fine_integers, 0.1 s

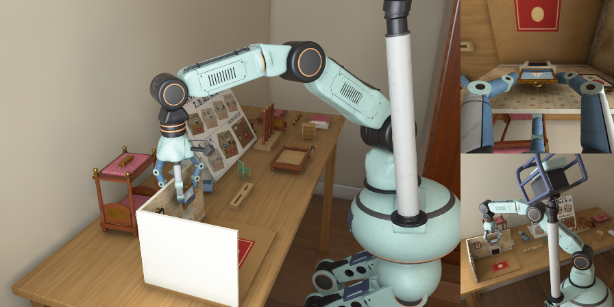R 425 439 162, -4 0 -100, 50 87 -2, 60, tips 0 -41 147, 36 21 147, -28 16 145. Base. Camera -43 1257 666, 34 -85 -40, -93 -37 -2
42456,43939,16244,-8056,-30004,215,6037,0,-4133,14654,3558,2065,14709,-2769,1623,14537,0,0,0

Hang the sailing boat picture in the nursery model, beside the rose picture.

42769,43939,16097,-8060,-30009,221,4502,0,-3507,14544,2949,1242,14568,-2746,1602,14529,-9,-13,1
